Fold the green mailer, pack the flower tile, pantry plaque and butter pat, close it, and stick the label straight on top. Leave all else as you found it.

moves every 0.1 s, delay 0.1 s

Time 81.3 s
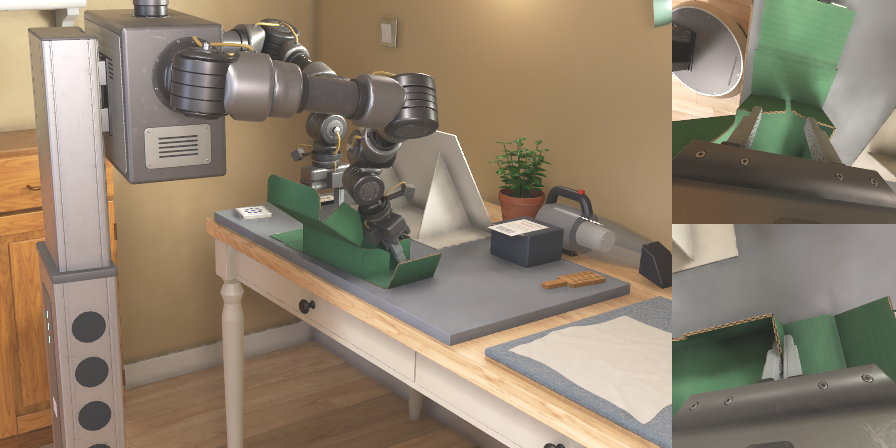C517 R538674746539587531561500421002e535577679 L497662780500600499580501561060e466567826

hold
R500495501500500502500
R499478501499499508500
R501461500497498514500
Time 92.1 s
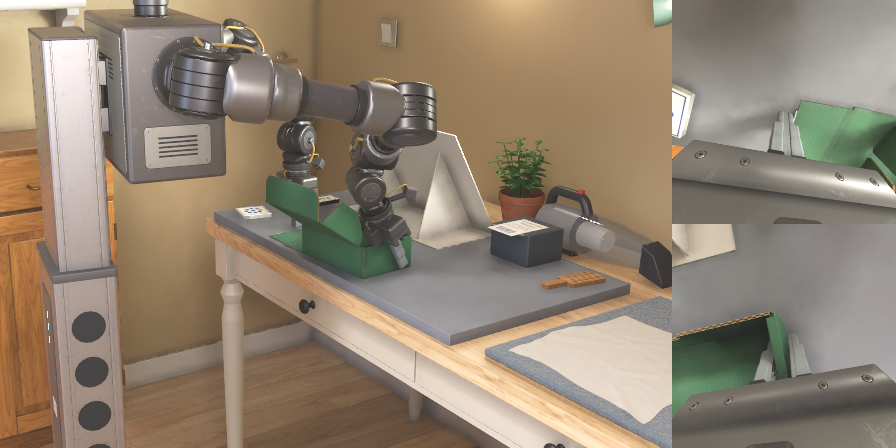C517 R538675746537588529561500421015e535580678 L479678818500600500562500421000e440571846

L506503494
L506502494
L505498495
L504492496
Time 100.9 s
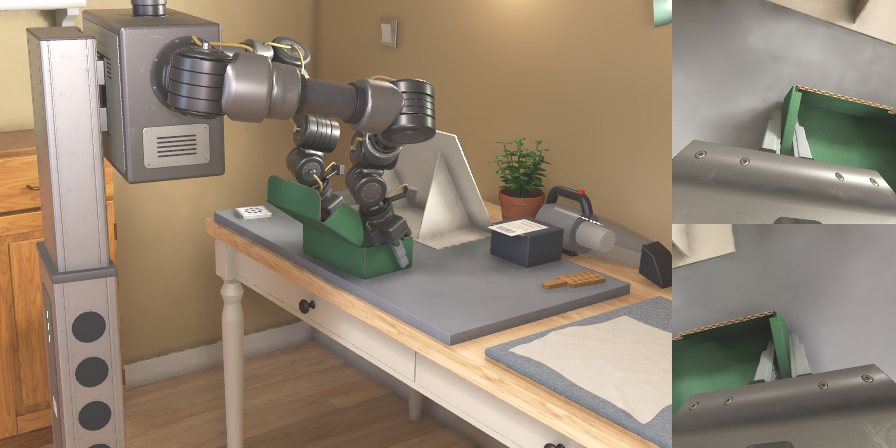C517 R538675746538588529561500421015e535580679 L506675787537588529562501421010e473578816

hold
L503516502
hold
R501508501502500498507 L503515502502500496513
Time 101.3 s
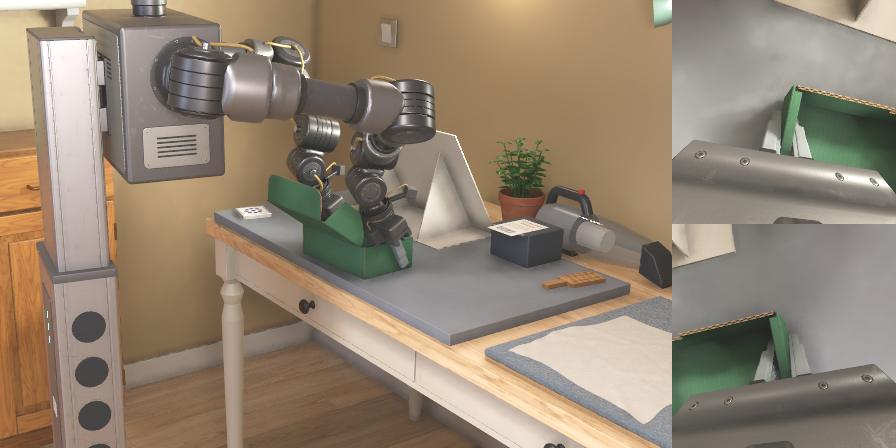C517 R538675746537588529561500421015e535580678 L506675787536588529562501421009e473578816

R501507500502501498500
R502499500 L503505503
R501482499 L503488504
R499466499500500500500 L502470502503500497500
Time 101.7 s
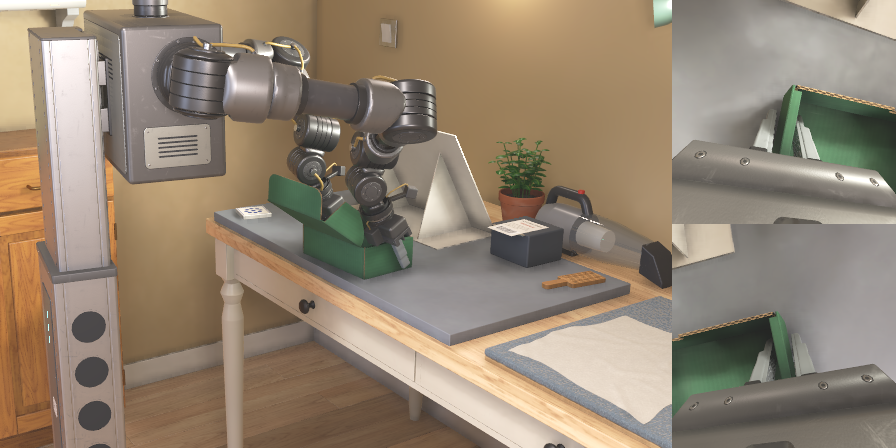C517 R538673746538588529561500421022e535578678 L506674787537589528561499421022e472577817

R495456497496500505500 L498457498499500502500e503464502
R495458493492500510493 L490456498495499507540e498455508
R501462490489500513500 L484461503492498511540e488459518
R514471487488500515500 L479474513490494510540e477472529
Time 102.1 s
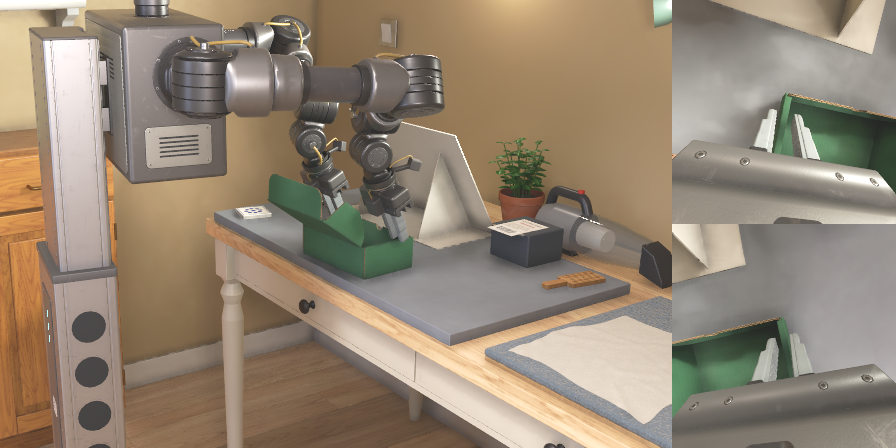C517 R537656743527594521561500421015e537564677 L503657787530593523562500422032e471561821

R526481485487500516500 L472492527489486506540
R535487482487500516500 L467505538489479503540
R537491482487500516500 L464510542490476502538
R531491486490500513500 L464510542491475502500
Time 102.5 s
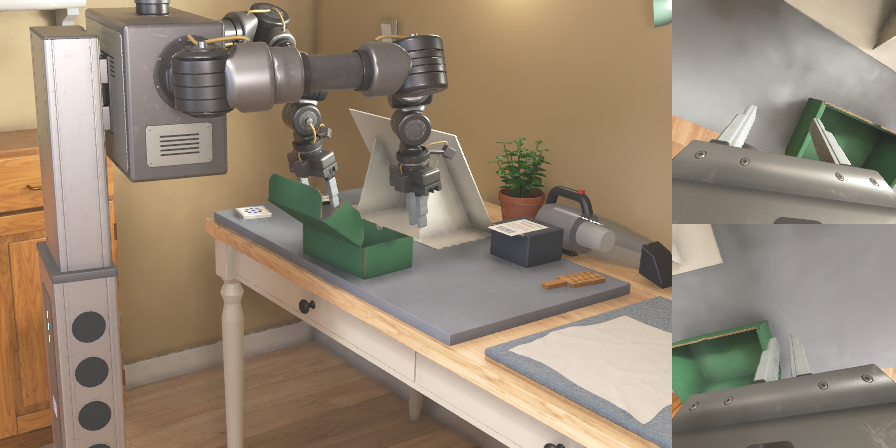C517 R550650737506600504561499421015e536558678 L491657800519597515580493440089e454560837

R516495493 L464509542492475502500
R504499497 L465509541493475502500
L465509541493475502500e447504526
L465509540493475503500e449502523
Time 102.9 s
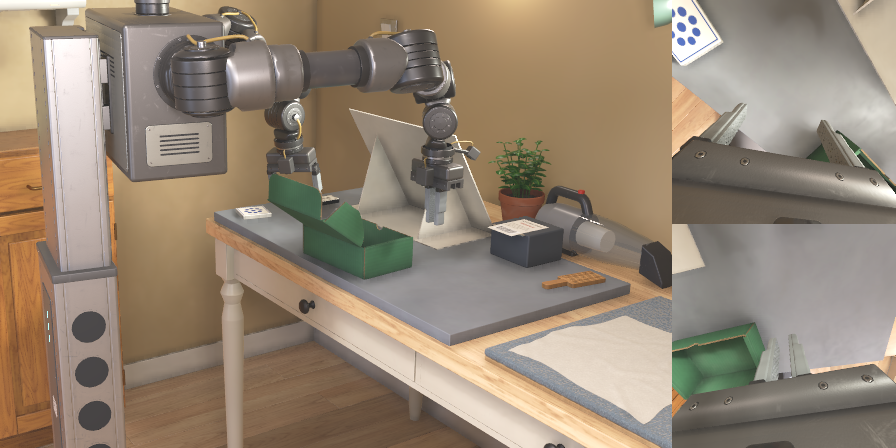C517 R554648735500600500561500421015e535557681 L476660817512599510596491473099e433562850

L465509541494476503500e450502518
L465509542494475503500
L465509542495475503500
L466509541495475504500
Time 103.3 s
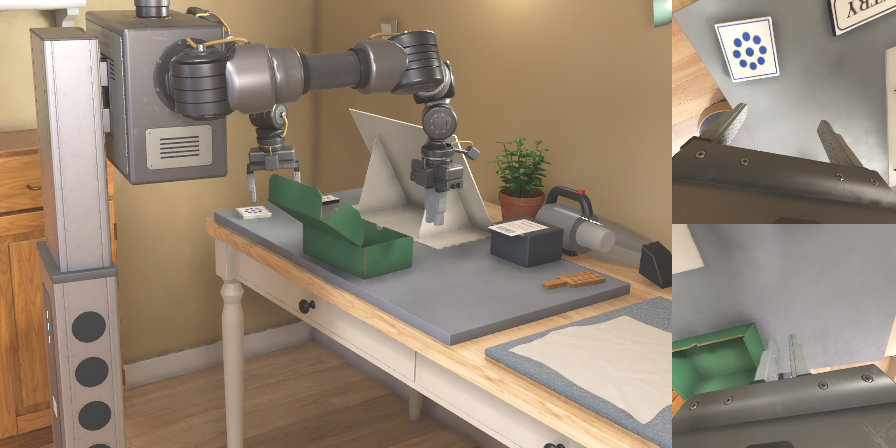C517 R554648735500600500561500421015e535558681 L462664834506600504599494509099e412564857

L465509541496475505500
L471508533497479504500
L485504518498489502500
L496501505
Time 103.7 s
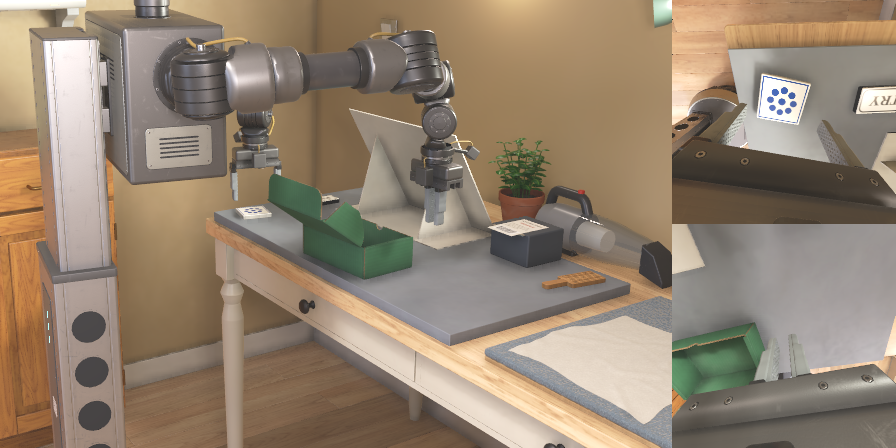C517 R554648735500600500561500421015e535558681 L451667847500600500593500536099e400565858

hold
hold
hold
hold
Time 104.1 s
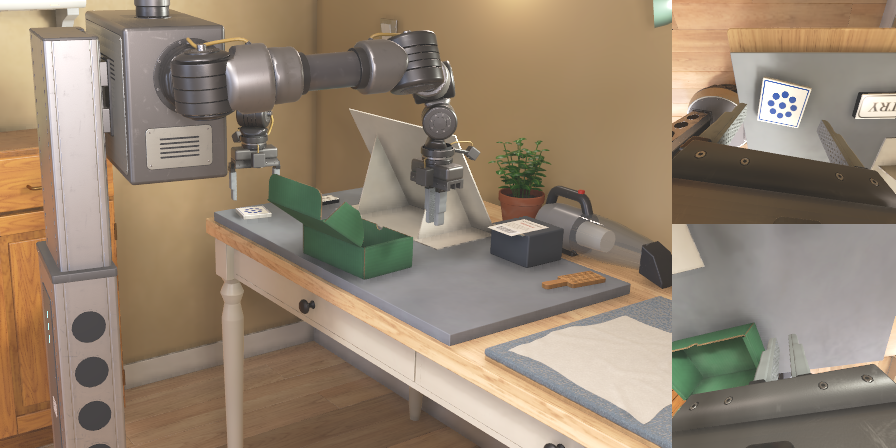C517 R554648735500600500561500421015e535558681 L451667847500600500593500536099e400565858

hold
L500500499
hold
hold
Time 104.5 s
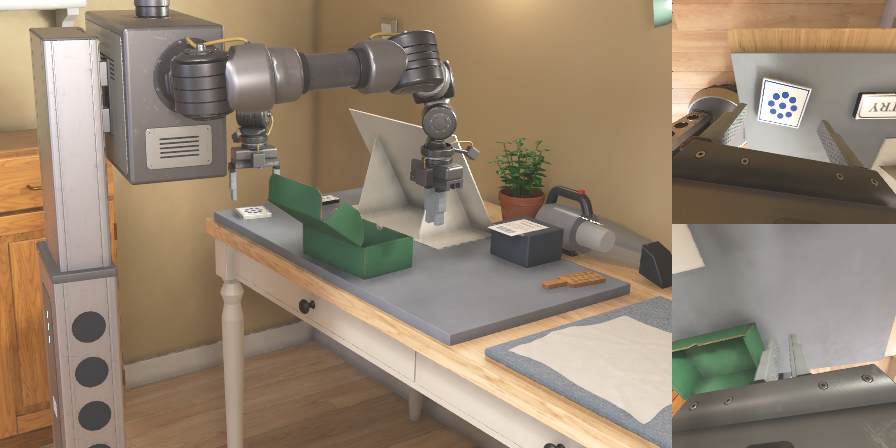C517 R554648735500600500561500421015e535558681 L451667847500600500594500535099e400565858

hold
L498511501e503501500
L496523502
L497528502501500500500
L499524501
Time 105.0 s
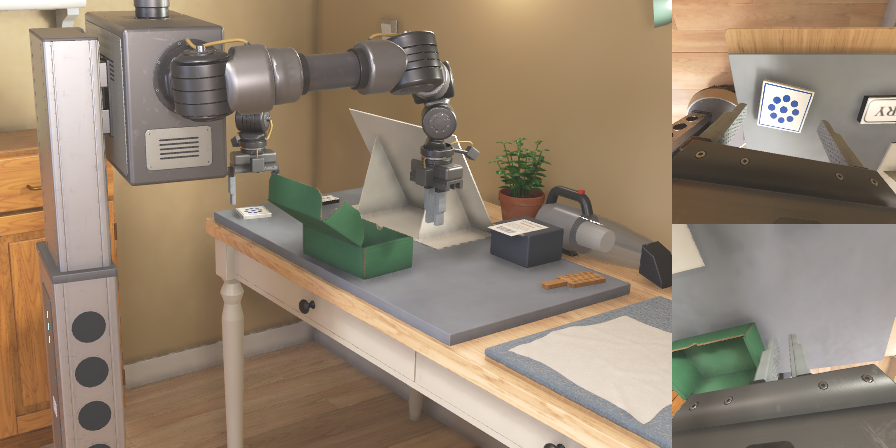C517 R554648735500600500561500421015e535558681 L450673847500600500594500535099e402568858

L499514500
L499505499
hold
hold
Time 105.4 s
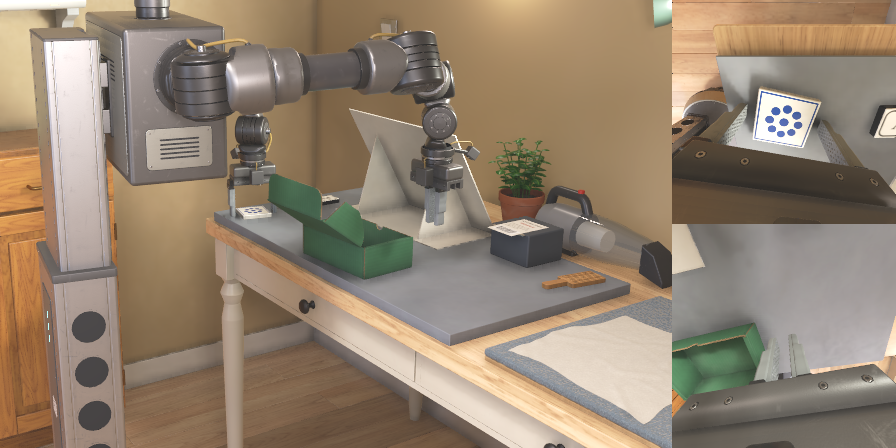C517 R554648735500600500561500421015e535558681 L450678847500600500593500536099e403570858

hold
L500500500500500500460
L500500500500500500460
L500500500500500500460
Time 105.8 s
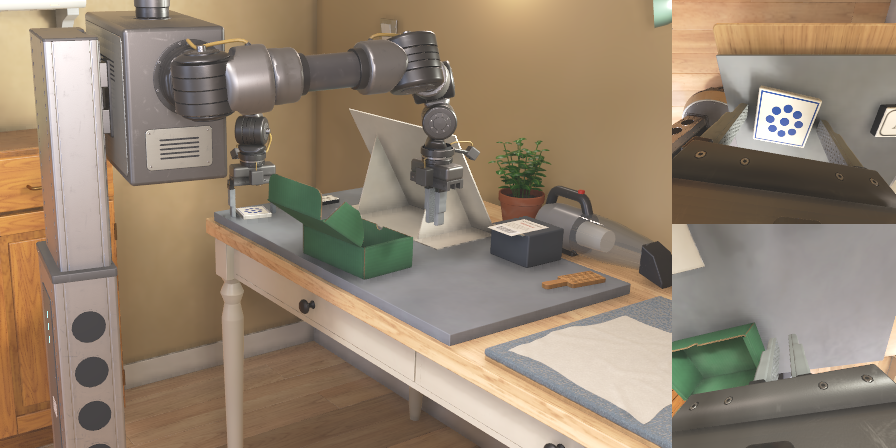C517 R554648735500600500561500421015e535558681 L450678847500600500593500536082e403570858

L500500500500500500460
L500500500500500500490
L500500500500500500490
L500500500500500500490
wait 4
L504479495
L509460488500501500500
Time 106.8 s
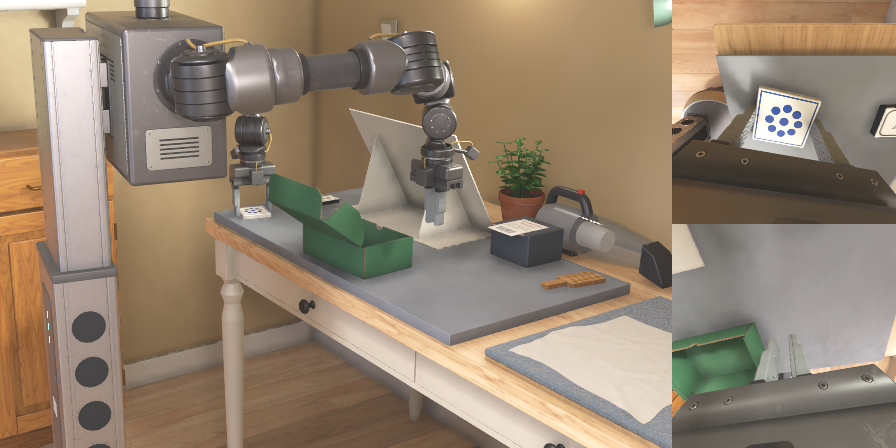C517 R554648735500600500561500421015e535558681 L450678847500600500593500536074e403569858

L519459474500506500500
L527471462500512501500
L533481456500517501500e547490493
L535485455500520501500e550489491
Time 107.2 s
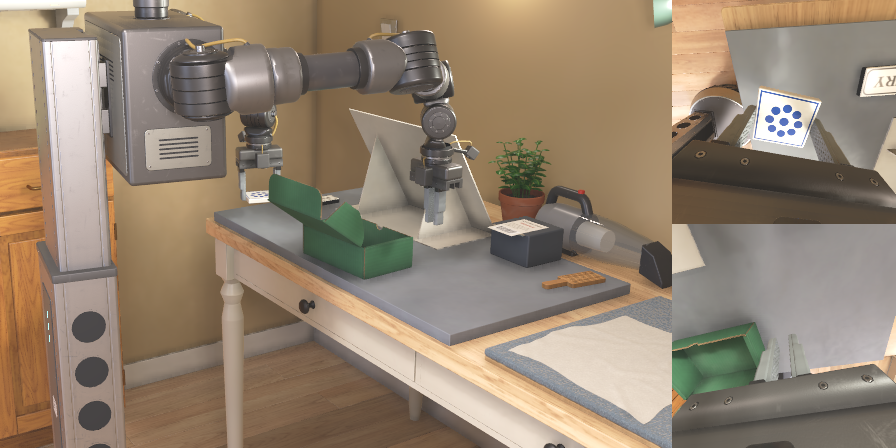C517 R554648735500600500561500421015e535558681 L458663836500600501597500525074e413563856

L534485455499520500500e549490487
L532486454499520500500e549491484
L533486454500520499500
L534487454500520500500
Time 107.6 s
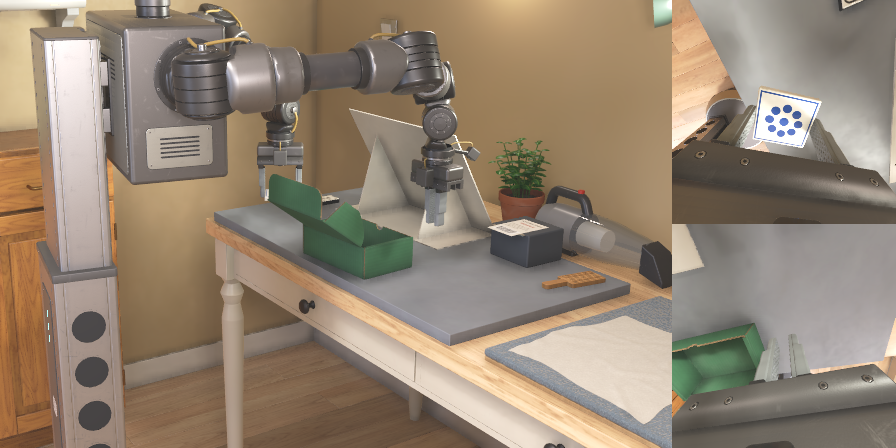C517 R554648735500600500561500421015e535557681 L472658817500600500600500496074e434559850

L534490454500520500500
L535492453500520500500
L534494454500520500500
L534495453499520500500e545494463
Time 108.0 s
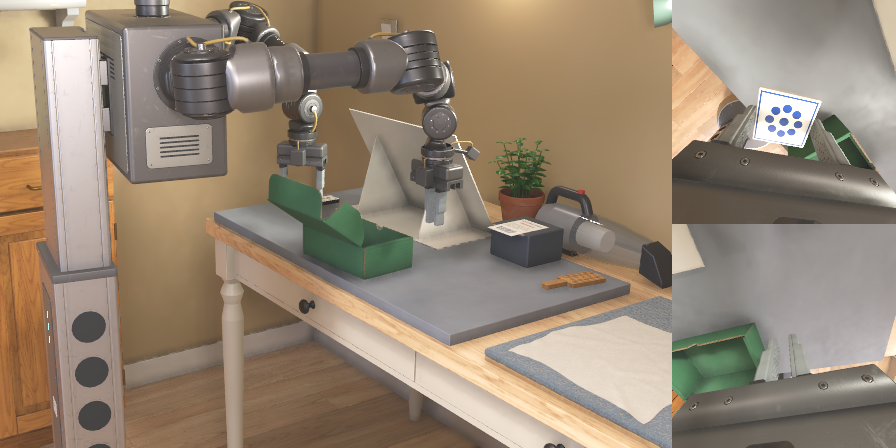C517 R554649735500600500561500421015e535558681 L486654798500600501595501468074e454558838

L534497453499520499500
L534498453500520499500
L534500454500520499500
L535500453500520500500
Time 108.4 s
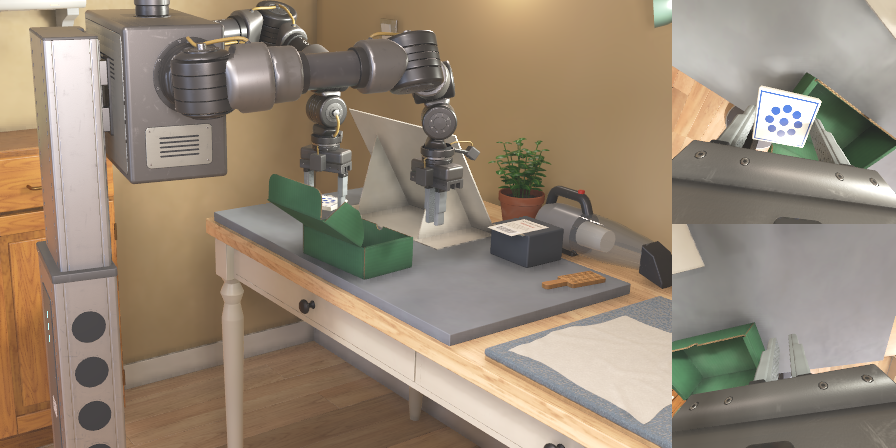C517 R554648735500600500561500421015e535558681 L500653779500600500582500443074e470557821

L535499453500520500500
L532499455500519499500
L520499472500512499500
L507499489
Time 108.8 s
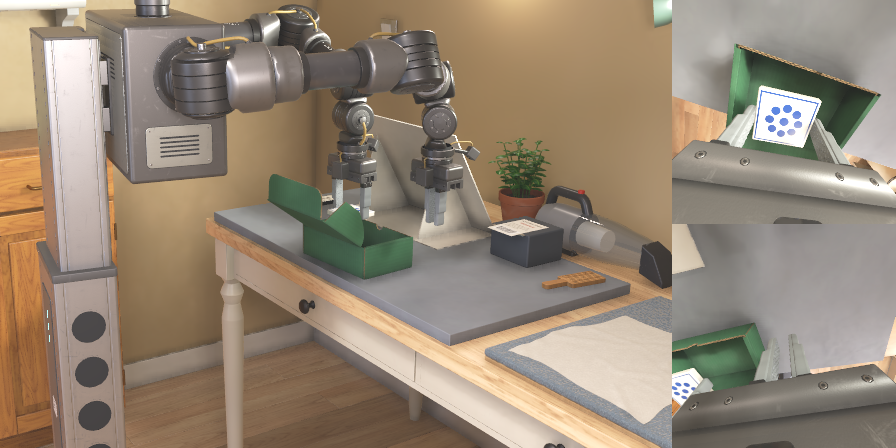C517 R554649735500600500561500421015e535558681 L514653761500600500563500423074e481558804

hold
L499500502
hold
L500509501
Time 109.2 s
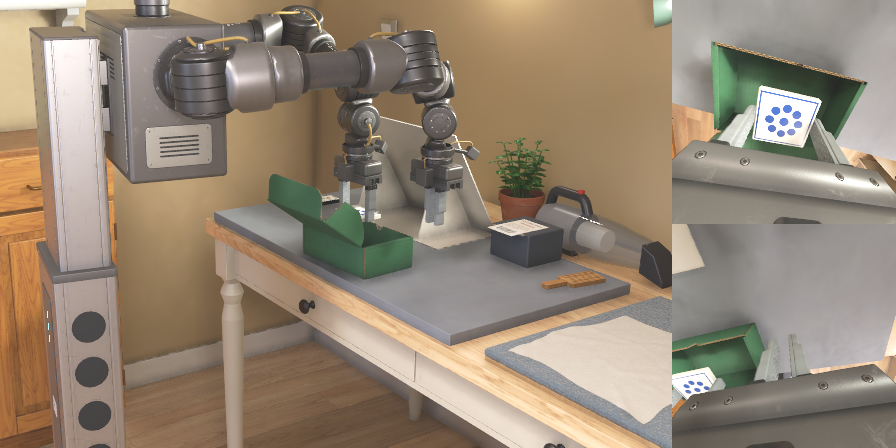C517 R554648735500600500561500421015e535558681 L514653760500600500562500422074e481558804

L500526502e502514498
L500539503500501500500e503523495
L500540502e502528495
L500533501e500526497
